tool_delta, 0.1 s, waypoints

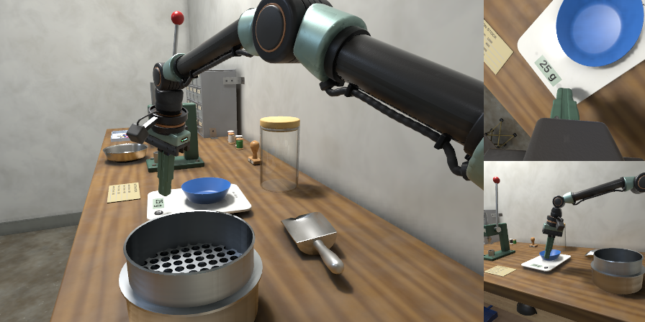R -161 236 649, -16 96 23, 83 26 -49, 0. Camera 1166, 0 27 96, 100 2 0

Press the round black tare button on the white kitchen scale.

R488491508499499499500
